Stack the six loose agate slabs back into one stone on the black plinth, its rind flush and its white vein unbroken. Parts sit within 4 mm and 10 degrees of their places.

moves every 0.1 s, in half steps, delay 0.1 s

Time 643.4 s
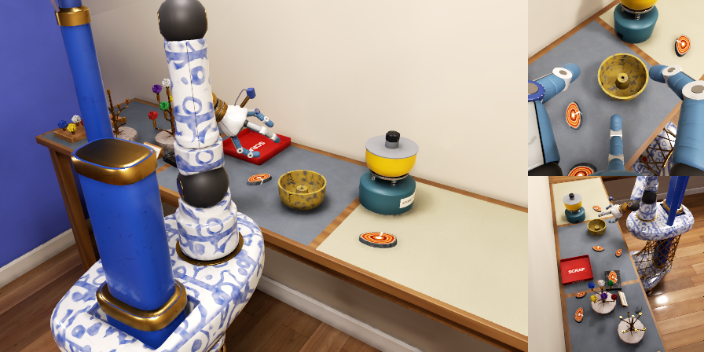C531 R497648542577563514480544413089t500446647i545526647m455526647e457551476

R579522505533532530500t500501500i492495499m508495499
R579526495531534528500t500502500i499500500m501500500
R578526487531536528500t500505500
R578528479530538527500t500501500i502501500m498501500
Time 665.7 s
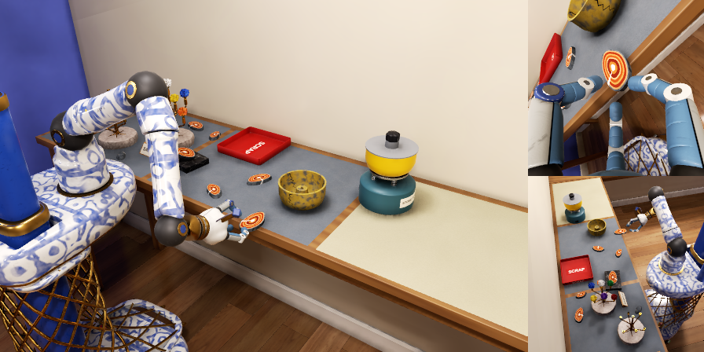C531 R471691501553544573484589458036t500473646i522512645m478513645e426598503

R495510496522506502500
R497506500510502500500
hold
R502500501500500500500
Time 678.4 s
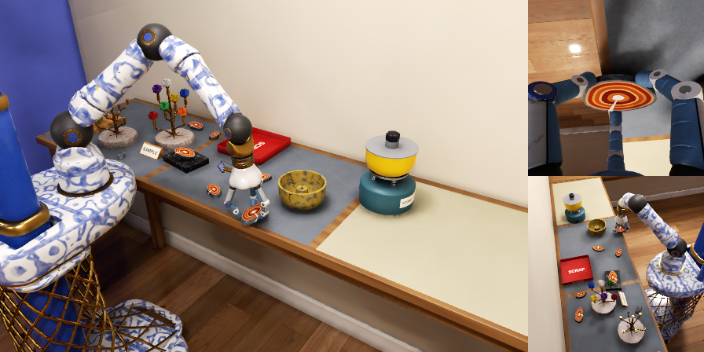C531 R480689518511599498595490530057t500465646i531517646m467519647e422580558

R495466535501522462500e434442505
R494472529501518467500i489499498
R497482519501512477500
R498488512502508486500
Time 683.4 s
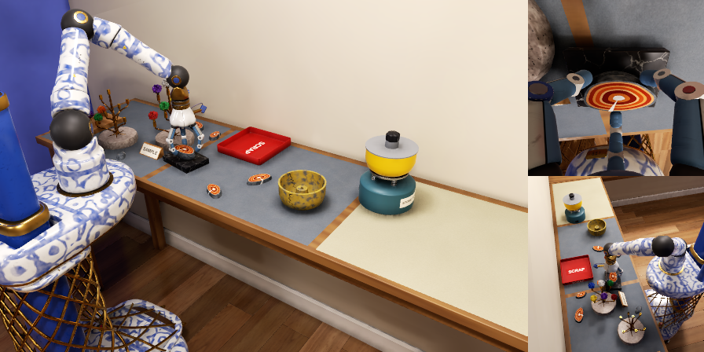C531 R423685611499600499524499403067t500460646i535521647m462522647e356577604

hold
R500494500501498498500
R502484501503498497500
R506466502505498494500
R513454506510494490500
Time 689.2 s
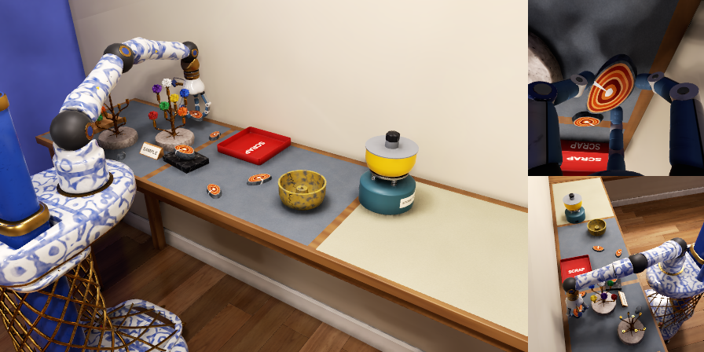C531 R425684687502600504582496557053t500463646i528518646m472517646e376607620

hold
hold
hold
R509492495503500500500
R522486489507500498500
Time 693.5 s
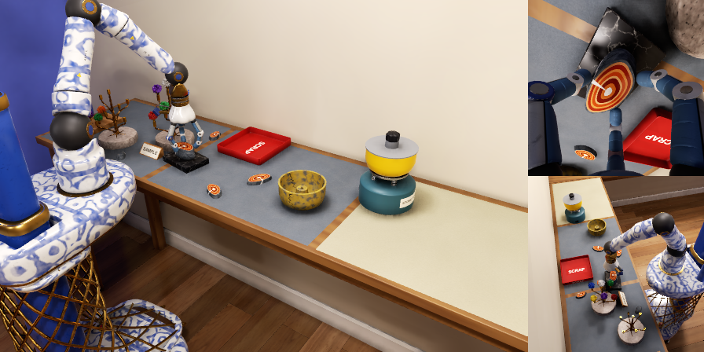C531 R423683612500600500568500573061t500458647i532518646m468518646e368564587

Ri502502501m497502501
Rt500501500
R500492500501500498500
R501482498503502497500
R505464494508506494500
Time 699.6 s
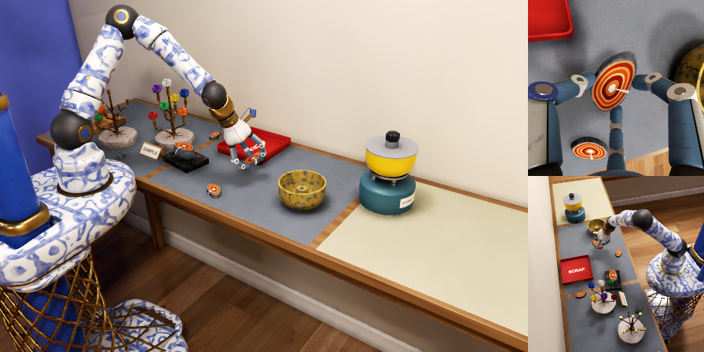C531 R481681575540591510528499404049t500464647i525516646m473516646e395573587

hold
R499500502
R491498505502504501500i499494499
R481494510506510502500
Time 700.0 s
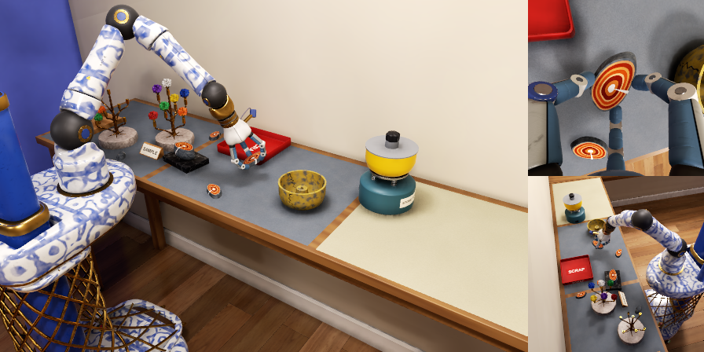C531 R481681575539591510528499404049t500463647i525515645m472515646e395573587

R463490519512518505500
R449488528515526507500
R431486536518534510500i500494499m504492498
R420484543522538511500e432474498
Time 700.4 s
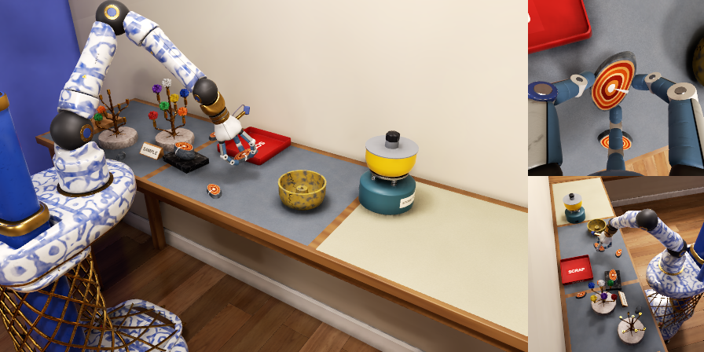C531 R472679580538592512512508401049t500463647i526515645m473515646e388569587

R416482545524540512500e427474494
R416482545523540514500e425476490
R416484545521540515500e426482488
R416484545520540517500e425488493
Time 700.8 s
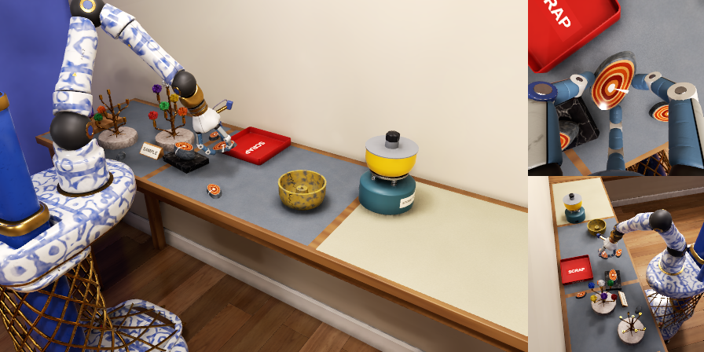C531 R454675590535592517481525405050t500463647i526515645m473515646e373563585

R416484545516542521500
R418482546511542525500
R420484546504540527500
R423488546499540530500
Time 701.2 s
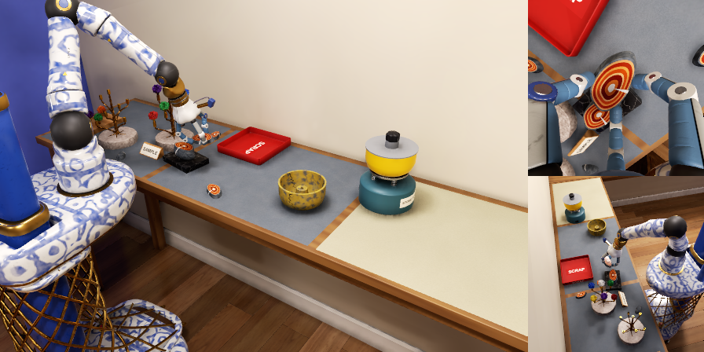C531 R435671600526595518448529420050t500463647i526515645m473515646e355563586

R433502540490536531500
R443520534484530528500
R465534523482520524500
R484538510486508517500
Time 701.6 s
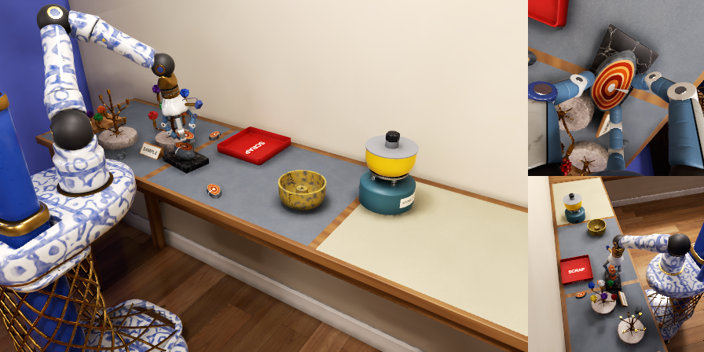C531 R421673608510599505425511434050t500463647i526514645m473515646e343572596

R497528503491502511500
R499516502495500506500
hold
hold
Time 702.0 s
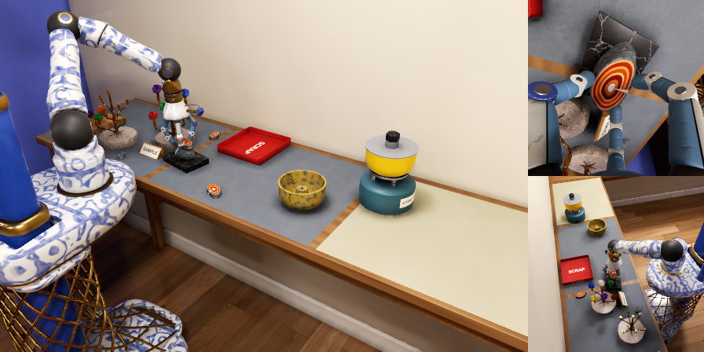C531 R420679608503600499423501436050t500463647i526514645m473515646e346578603

hold
hold
R500504500
R498508499t500509498i500496500m503495499
R498506499501502498500t500503500i500499500m501498500
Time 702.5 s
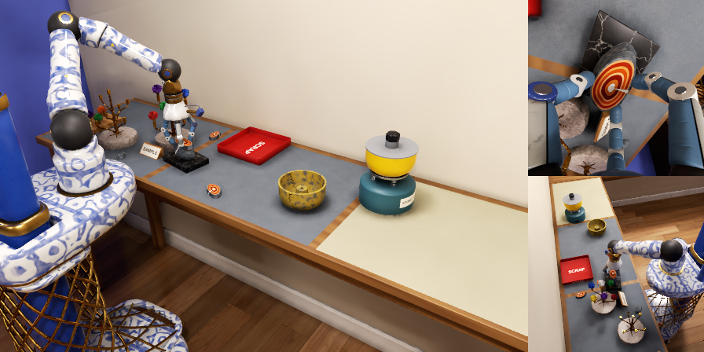C531 R420679608503600499424501436050t500463647i526514645m473515646e346578603

Rt500499500i501500500m499500500
R501500498500500500500t500499500i501500500
Rt500498500i502501500m498500500
Rt500498500i503501500m497501500
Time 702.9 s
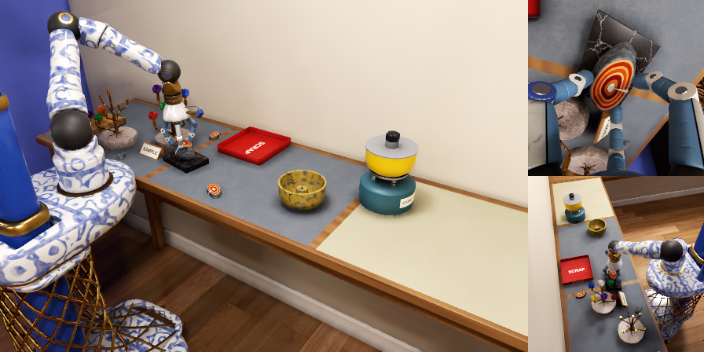C531 R420680608503600499423502436053t500461647i527515646m472516646e346578603

R500500500t500495500i506503500m493503500
Rt500497499i507504500m493504500
Rt500500499i505504501
Rt500502500i503503501
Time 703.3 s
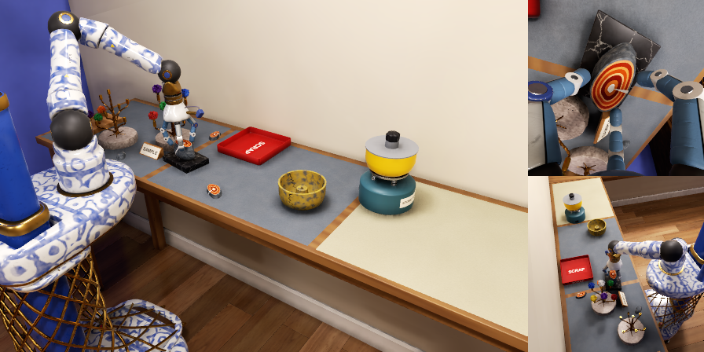C531 R420680608503600499423502436065t500457646i533518646m466520646e346578603

R500498500
R500488500503500500500i501501500
R501476496504500498500
R508468478509504492500
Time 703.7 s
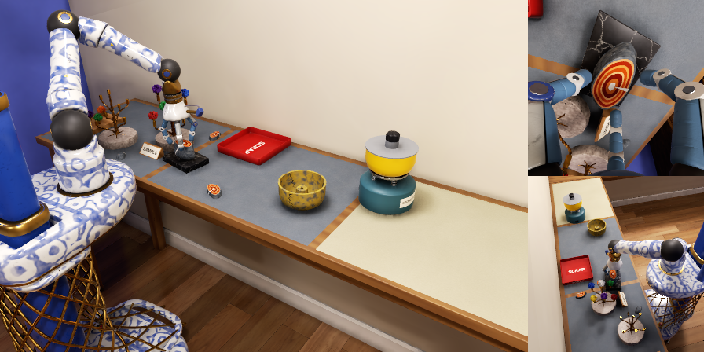C531 R420678608503600500423503436066t500459647i535521647m464521646e346577602

R519466458514508486500m500500501e488468464
R533482432517512483500
R545504408515516482500m501500500
R551516394509518486500
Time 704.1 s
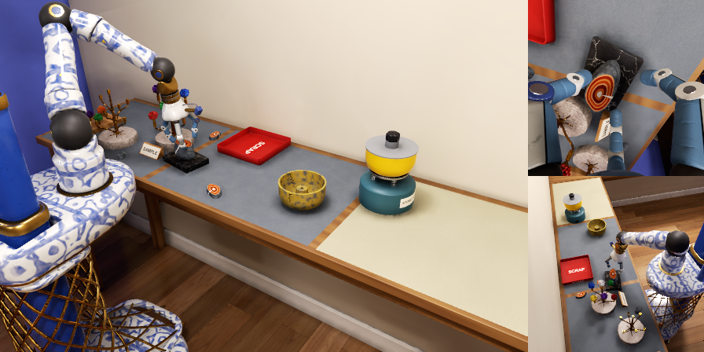C531 R425673597514598511420518443067t500459647i535521647m464521647e345570595

R552518390501520493500
R555518390494522498500
R554518394493520499500
R549516406494518498500
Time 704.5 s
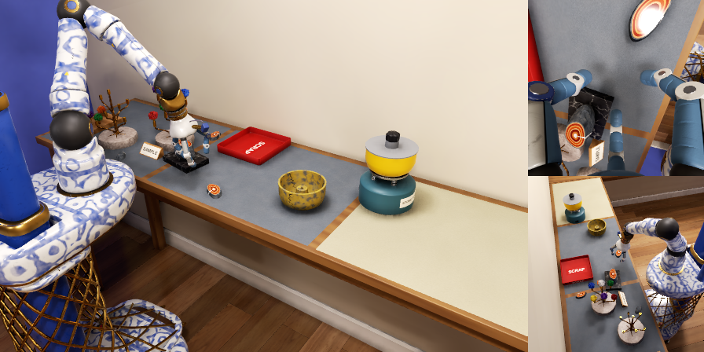C531 R435676576520597510414522454066t500459647i535521647m465521646e361565590

R542514418495516496500
R529508443495512496500
R518504466
R507502485498502499500
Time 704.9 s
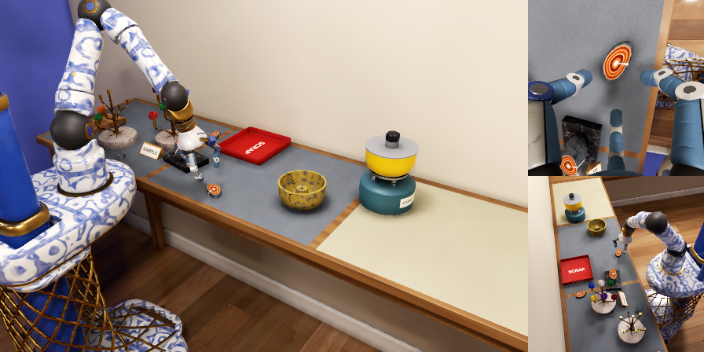C531 R444680558522597504410522464066t500459647i535521647m465521646e376566589

hold
R500500500
hold
hold
R504506501498500506500
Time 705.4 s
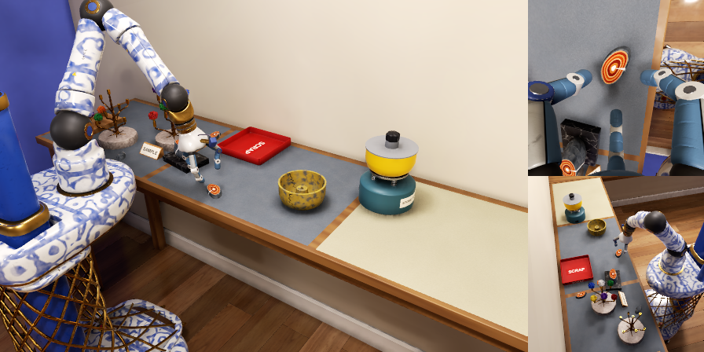C531 R445680557523597504409523464066t500459647i535521647m465521646e378566588

R509516502497500513500
R517534504496500523500
R523548504496500530500t500503500i498498500m502498500
R520556504494500526500t500505500i496497500m504497500
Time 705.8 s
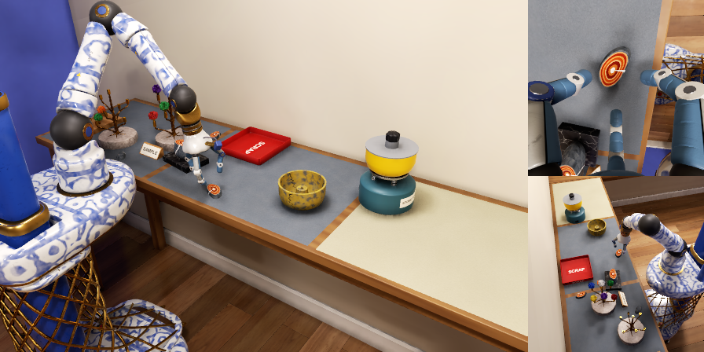C531 R446684557513599502408513464066t500459647i535521647m465521646e385572593

R512554502497500516500t500505500
R503540500499502507500t500503499i497498499
R500524500t500506498i492496498m507496498
R500510500t500505500i496498500m504498500
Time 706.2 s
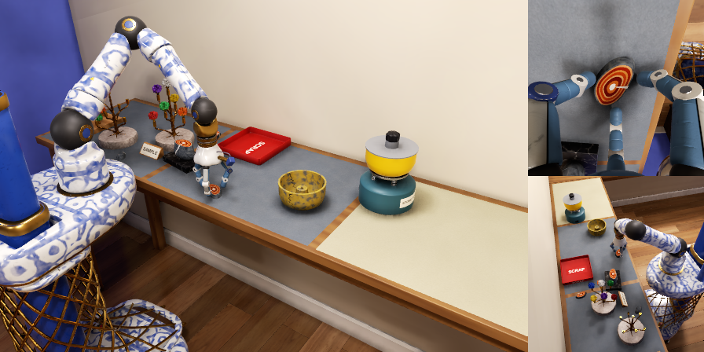C531 R449695558499600499407499464057t500464647i532518646m469518646e397583598

R500502500t500509501i493496501m507496501
Rt500499500i500500501m501500500
Rt500502498i496497498m505497498
Rt500505498i493495497m507494497
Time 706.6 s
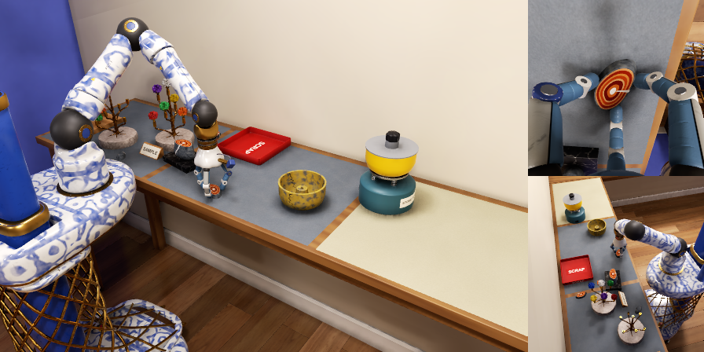C531 R449696558499600499407499464048t500468647i527516647m472517647e398584598

R500498500i494495497
R500488500t500508498i494495498m507494498
R499478502501498498500i496496499
R495460506503496487500i497496499m505494498e460468492
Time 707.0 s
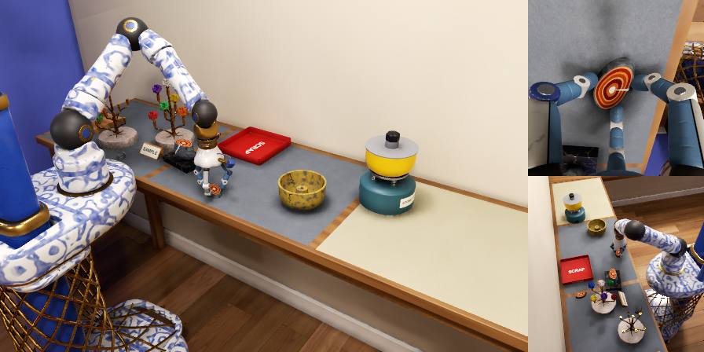C531 R449695558499600499407499464045t500467646i524515645m475515646e397583597

R491448514505496478500
R486446517506496471500
R486452517507496470500
R489466514506496477500
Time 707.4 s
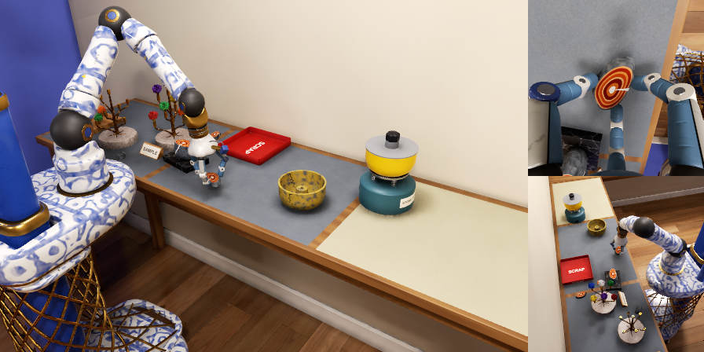C531 R448685561514599503409514462045t500467646i524515645m475516646e385573594

R494480508504498485500i498495499m504493498
R497492503501498493500
hold
hold
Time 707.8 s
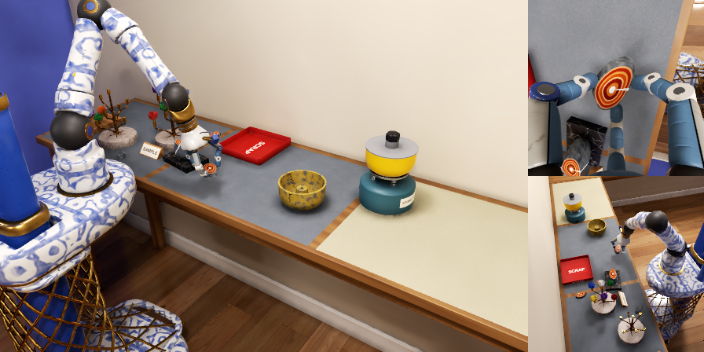C531 R446680562527596506412527460045t500467646i525515645m475515646e376565587

hold
R494496511500498500500m503492498
R484490526502496501500
R472482547502490504500
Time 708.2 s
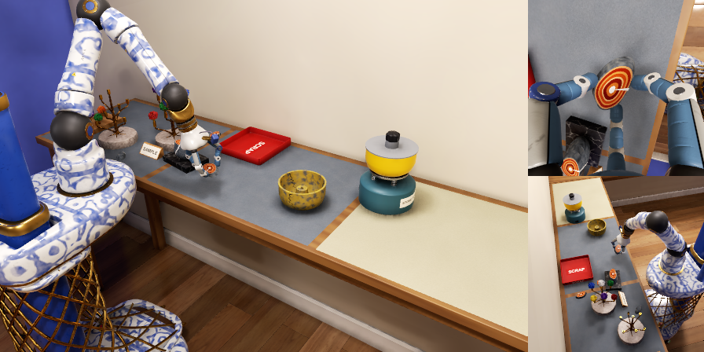C531 R446680563526596506412527460045t500467646i525514645m475515646e375565587

R461476569502486504500t500508498i499495499
R450470588504484501500
R441466599506480502500e406498497
R439464602505478504500e407508503
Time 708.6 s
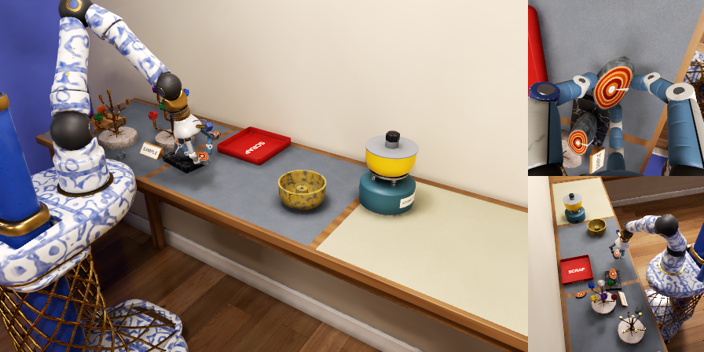C531 R438675578524596510416526452045t500466646i524514645m474514646e361564587

R440466604501480506500
R445478600491482514500
R453494588482484522500
R471520559481490523500i500495499m503494498
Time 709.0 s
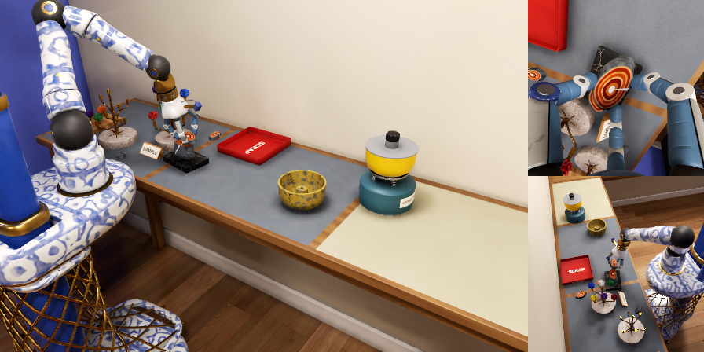C531 R426669597520597513423524441045t500466647i525514645m474514646e342568591

R486538530483496520500
R495536512487498515500
R499522504492500509500
R500510500497500503500
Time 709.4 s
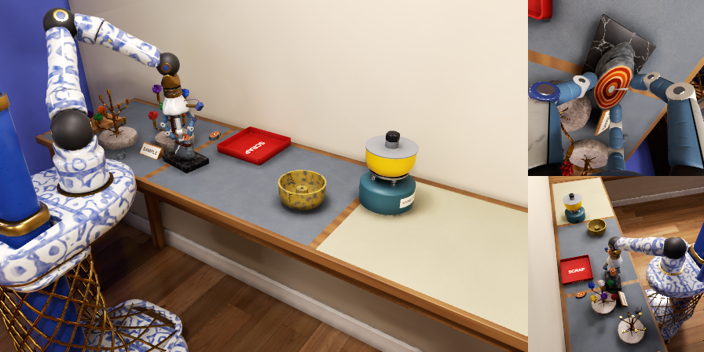C531 R420674608503600499424502435045t500466647i525513645m474514646e345576601

hold
hold
hold
R501502498501500498500
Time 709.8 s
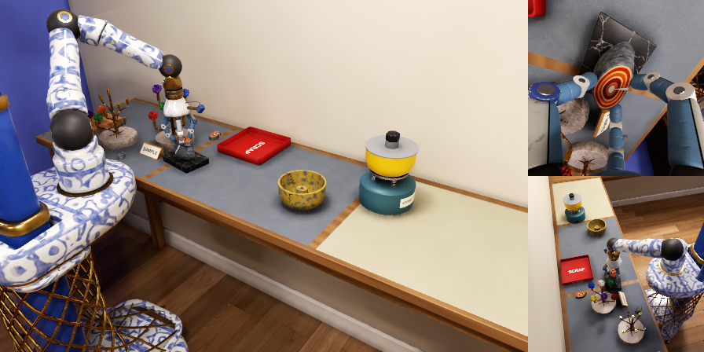C531 R420676608502600498424500435045t500466647i525513645m474514646e346577602

R500508497503500497500t500507498i500497500m502495499
Rt500502500i500499500m501498500
Rt500499500i501500500m499500500
Rt500499500i501501500m499501500
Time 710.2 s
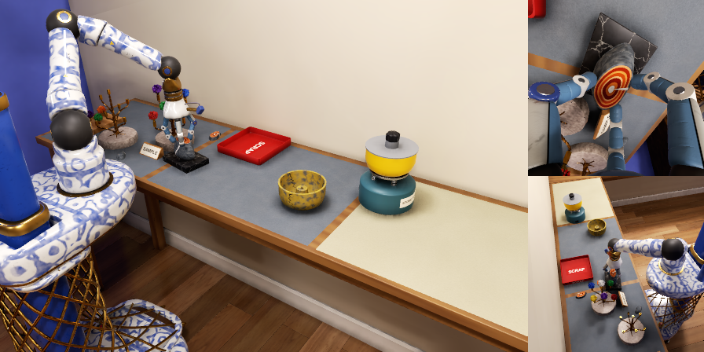C531 R420677608503600499424502435047t500464647i525514646m474515646e346577601

Rt500499500i502501500m498501500
Rt500498500i503501500m497501500
Rt500495500i506503500m494503500
Ri506504501
Rt500499500m496503501
Ri503502501
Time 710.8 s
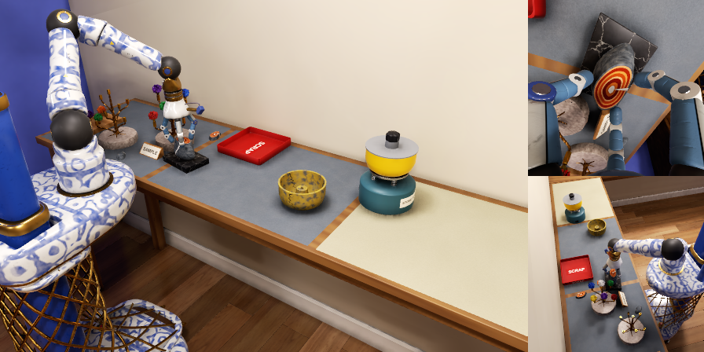C531 R420677608503600499424502435058t500460647i531517646m469518646e346577601

R500498500
R500488500501500498500i501501500m499500500
R502474501504500498500
R511456509509500495500
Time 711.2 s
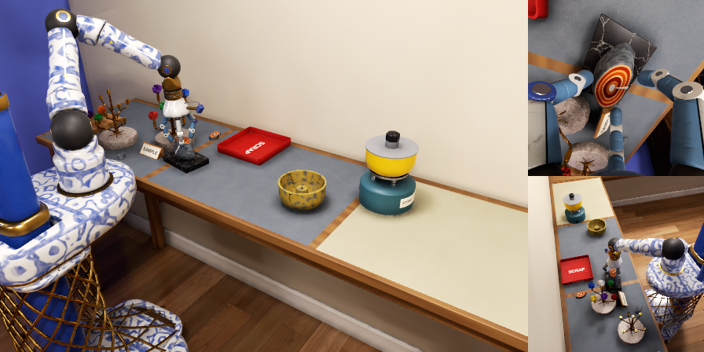C531 R420675608504600500424503435062t500461647i533519647m467519647e345576601

R526444519516502490500
R548452540521502487500
R568468556526502485500t500501500m501500500
R577488567523504491500t500505499i495497499m505497499
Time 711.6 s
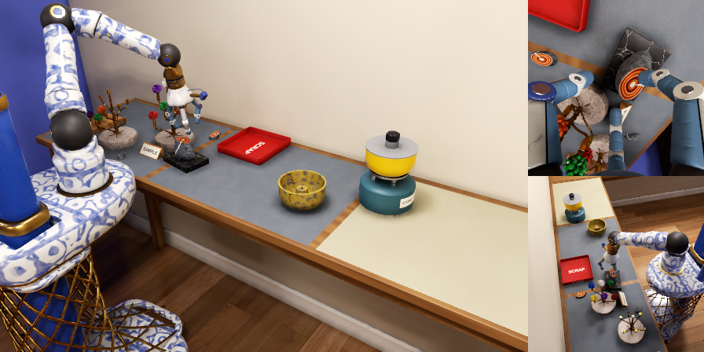C531 R428665615512598513425517437062t500461647i534519647m466519647e346571596

R575504573519504495500t500502500i499499500m501499500
R566518581516502500500e561536543
R553528586510502503500t500499500m499501500
R533538592506500508500
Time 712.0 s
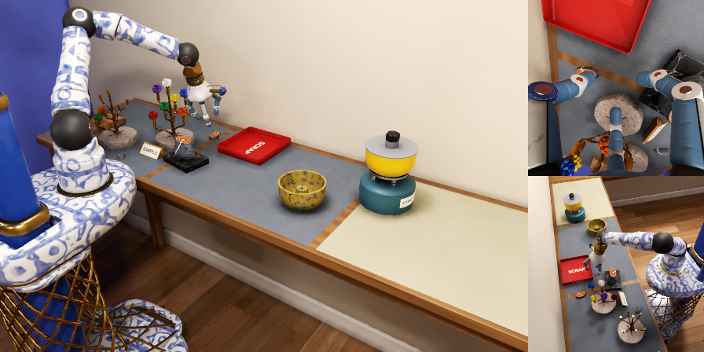C531 R443666632514596524423526441058t500463647i532518646m468518647e358575602

R513544594501498511500
R498546587498498512500
R487546578497498513500
R485536555497498510500
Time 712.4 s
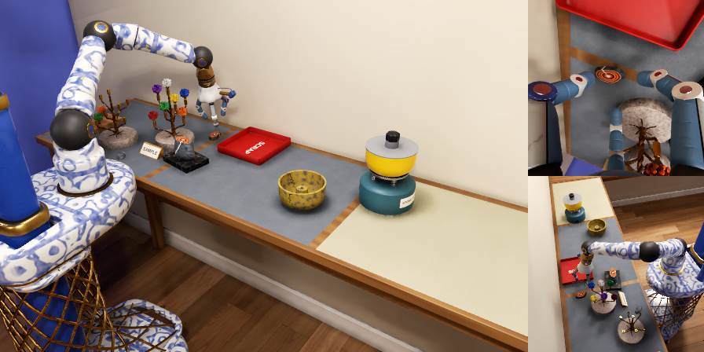C531 R446674649507597524422520441058t500463647i532518647m468518646e367587611

R489524532498498506500
R493512515
hold
hold
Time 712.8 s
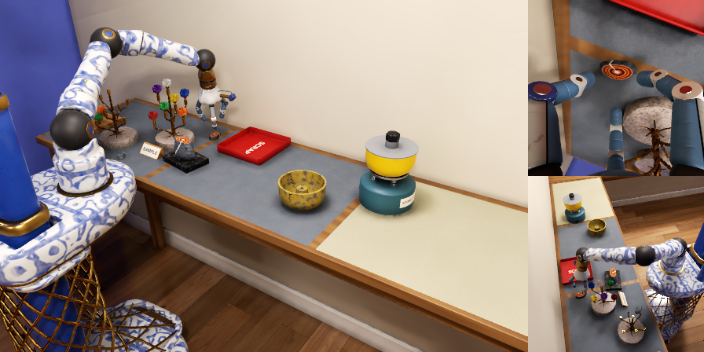C531 R444680657502597522422515439058t500463647i532518647m468518646e370593615

hold
R500508503494500501500
R501518508486500501500
R502534517477500502500
R502550520470500501500t500503500i498499500m502499500
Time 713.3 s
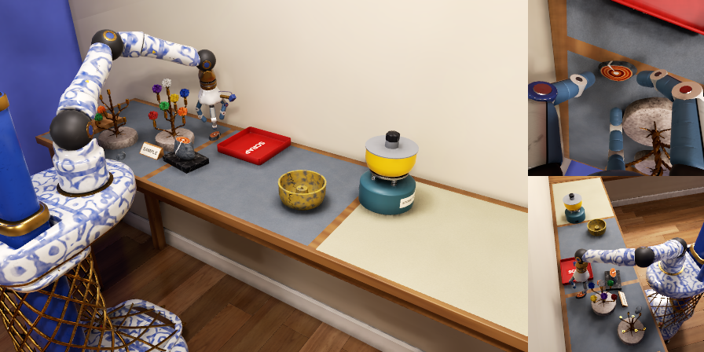C531 R444682658501598518422512439058t500463647i532518647m468518646e371596616

R503558515475500502500t500505500i496498500m504498500
R501554508484500500500i496498500
R500540503t500503499i496498499m504498499e504536511
R499524502t500502500i498499500m501499500
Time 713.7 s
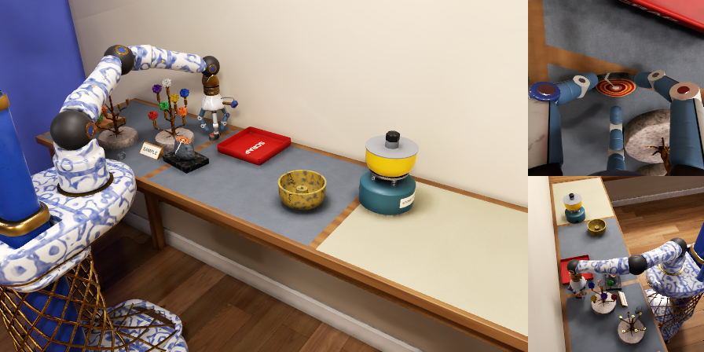C531 R444693661500600500422500437051t500467647i529517646m471517646e376610621

R500510500500500500500t500507500i495497500m505497500
Rt500507501i494497501m506496501
Rt500502499i496498499m504498499
R500500500t500503498i494497497m507496497
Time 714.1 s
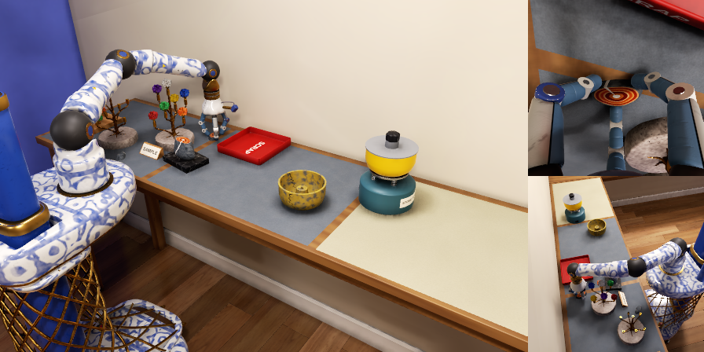C531 R444697661500600499422500438042t500472647i525514647m474515647e376613621

hold
R500498500t500507498i492496497m509495497
R500488500i492497498
R501474496503498500500t500506499
